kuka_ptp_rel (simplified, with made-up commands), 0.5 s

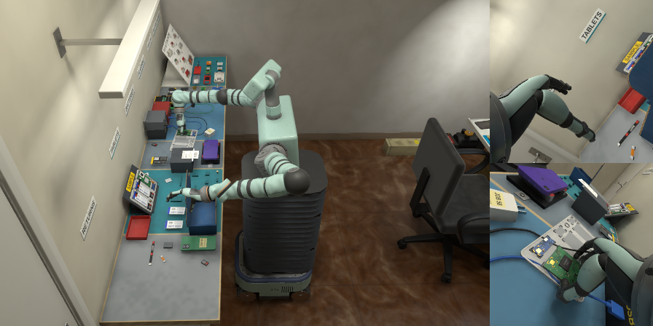R joints 53 53 -34 38 139 -112 -60, 514 -421 5, -12 0 -99, 9 100 -1, 30, tips 12 11 91, 13 69 92, 6 38 53. L joints 64 132 -73 141 4 -23 111, 424 395 275, 56 6 -83, -82 17 -55, 81, tips 13 10 103, 18 -89 104, 3 -89 105. Torso joints 244. Base. Camera 186 1482 1450, -1 -75 -66, -100 1 0

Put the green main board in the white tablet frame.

R: PTP_REL {A1 -0.10, A2 0.19, A3 0.04, A4 0.43, A5 0.11, A6 -0.04, A7 0.29}
R: GRIP(34.8)
R: SET_thumb({thumb_x -0.1, thumb_y -3.1, thumb_z 0.5})
R: SET_index({index_x 0.0, index_y 4.2, index_z 3.1})
L: PTP_REL {A1 -0.04, A2 -0.02, A3 0.05, A4 -0.01, A5 0.05, A6 -0.02, A7 -0.03}
